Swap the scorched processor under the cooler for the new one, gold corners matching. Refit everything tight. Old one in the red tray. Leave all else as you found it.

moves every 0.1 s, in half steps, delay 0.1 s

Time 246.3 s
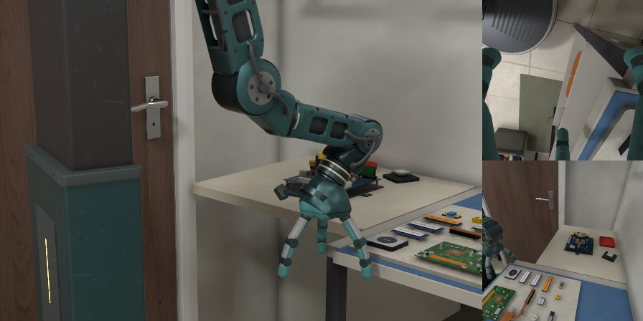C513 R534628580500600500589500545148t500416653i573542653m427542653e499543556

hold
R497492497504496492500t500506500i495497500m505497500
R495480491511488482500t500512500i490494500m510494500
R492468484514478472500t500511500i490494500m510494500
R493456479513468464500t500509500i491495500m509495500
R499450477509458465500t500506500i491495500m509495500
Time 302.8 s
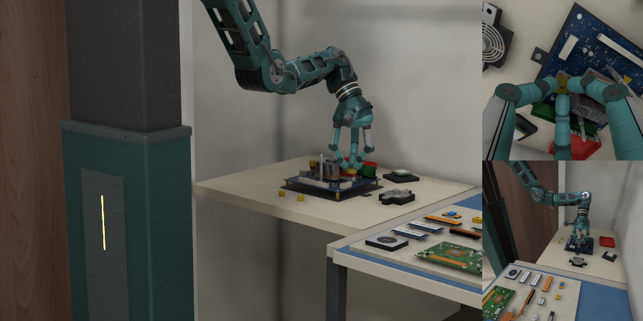C513 R564608695500600501423499564014t500485653i513508652m486508653e509549658

R501514497499378498500
R501512497499382498500m501499500
R501510497501386497500i500500501
R501504497501430497500
R501498497501514497500m501499499
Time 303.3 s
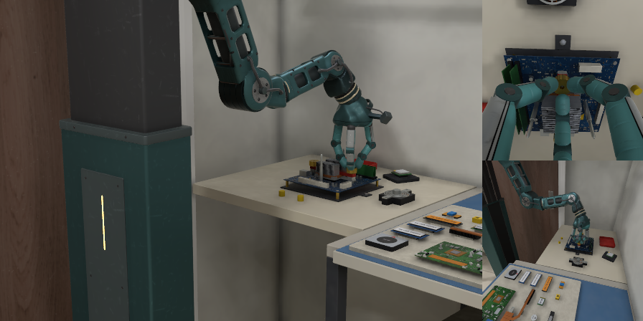C513 R564608695500600500406500466014t500485653i513507652m486508653e500556644

R502494499502580499500
R501494502500608500500
R501496502500616500500
R503498501502618499500
R503502501500618500500
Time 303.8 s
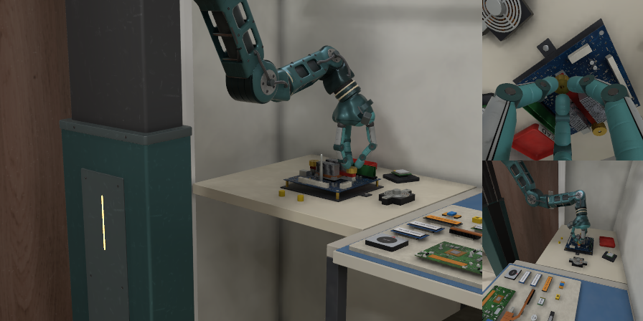C513 R564607695499600500411499545013t500485653i513508653m487507652e504553651

R501508502500618500500
R501512502500588500500m499500501
R502512499498500501500
R500514500500420500500
R499514498500386500500
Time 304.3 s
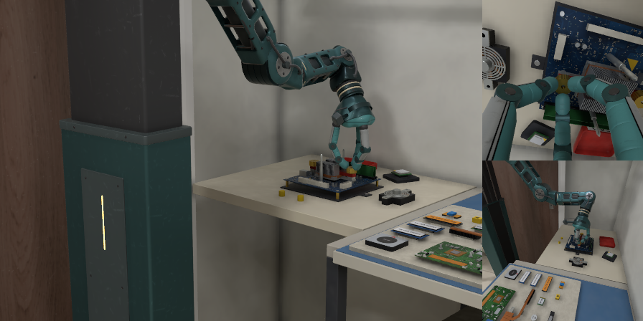C513 R564608695500600501445499584014t500485653i514508652m488507652e512545661

R499514498499380498500t500500499
R499514498499378498500m499501501
R499514498499380498500
R501512497499384498500
R501508497499404498500
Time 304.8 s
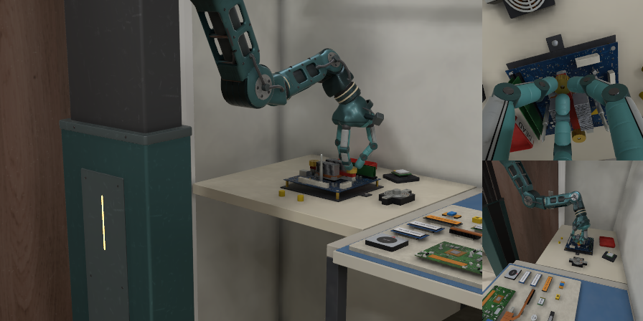C513 R564608695500600500400500490014t500484652i513508652m487507652e501555647

R501502497501478497500
R502494499502558499500t500501500
R502494499500602500500m499501500
R503496501499614498500
R501498502501616497500m500500499
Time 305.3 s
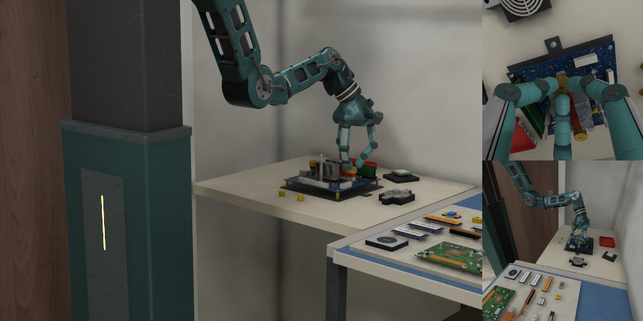C513 R564608695499600500401499515014t500485652i513508653m486508653e502555648

R501498502502618499500m501499500
R501504502500618500500
R501510502498612501500
R503512501498538501500
R502514499500446500500
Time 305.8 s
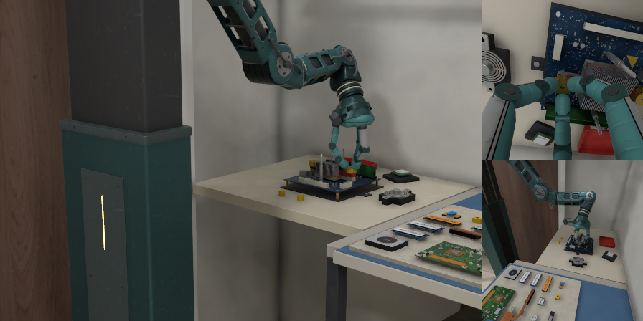C513 R564608695501600500461500592014t500485652i514508653m487508653e512545661

R499514498500394500500
R499514496500380500500t500499501
R499514496500378500500
R501514496500378500500m500500499
R501512496499382498500
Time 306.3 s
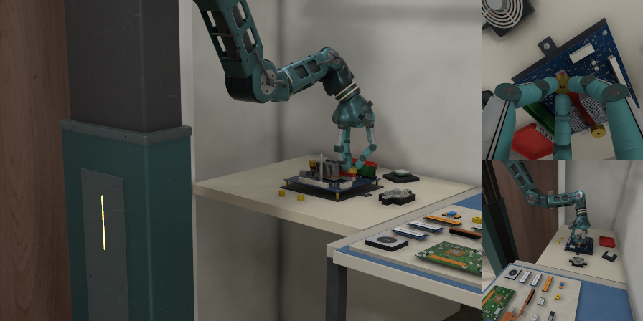C513 R564608695499600500402499520014t500485652i514508652m487508653e504553651

R501508496501388497500i499499500
R501502497501446497500
R502496499501532497500
R500494500500590500500
R501494502500610500500
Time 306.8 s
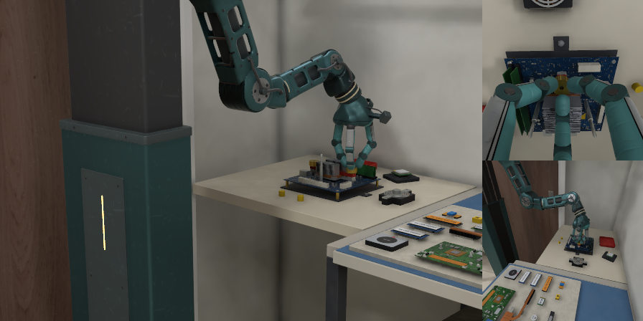C513 R564608694500600500401500486014t500484653i513507652m486508652e500557644

R501496504502616499500m501500500
R501498502502618499500i501500500
R501502502500618500500
R503510501500618500500
R502512499498574501500
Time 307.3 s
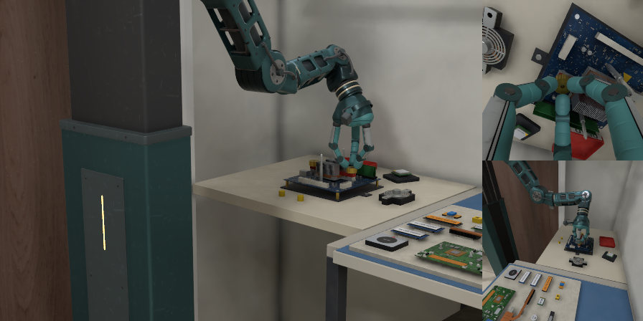C513 R564608695500600501442499581014t500484653i513508652m487508652e509549658

R502512499498480501500t500501499
R500514500500410500500
R499514498500384500500m500500501
R499514498500378500500
R501514497500378500500i500500502
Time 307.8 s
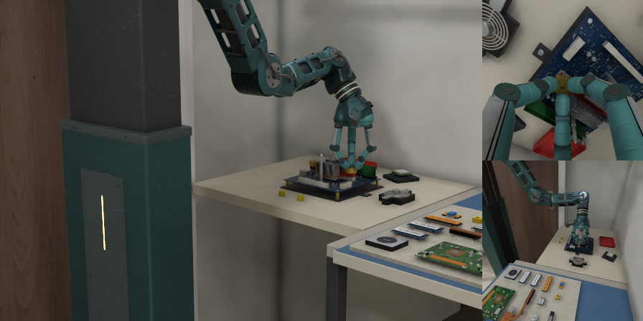C513 R564608695499600500413499549014t500484652i513508651m487508652e507550656

R501512497499380498500
R499510498501384497500
R501506497501416497500t500502500i500500502
R502500499501498497500
R502494499502570499500
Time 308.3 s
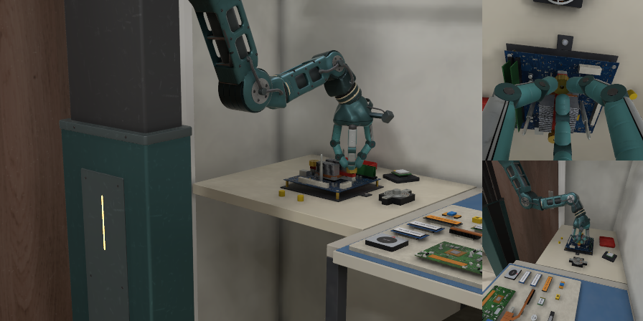C513 R564608695499600500407499464014t500484652i512507652m486508653e500557644

R500496500502604499500m501500499
R501498502501616497500i500500499
R501498502499618498500t500499500
R503496501500610500500
R503498501500568500500
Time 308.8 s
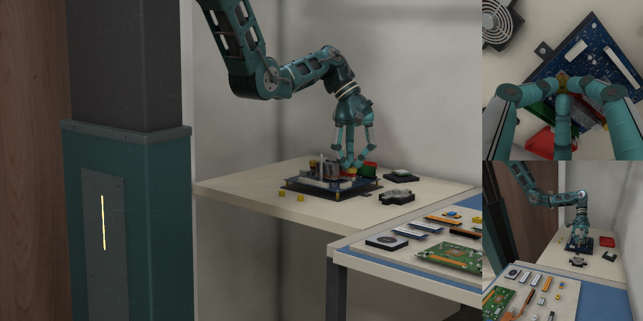C513 R564607695500600500419500559013t500485652i513507653m487508652e505552654

R503500501500524500500
R500500500
R500498500500500500500
R500500500500508500500
R498508501500548500500
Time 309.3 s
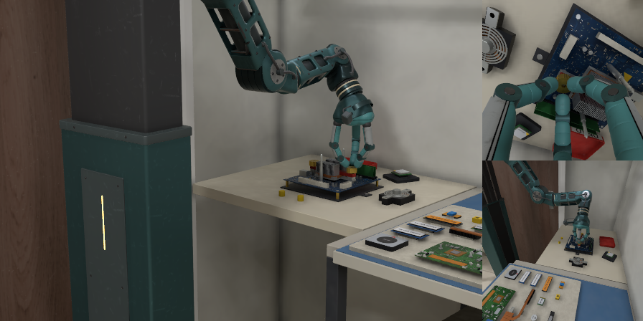C513 R564607695500600500434500575014t500485652i513508653m487508652e509549658

R500514500501576502500
R503512501500514500500
R500514500500432500500
R499514498500390500500
R499514496497380499500m499501501
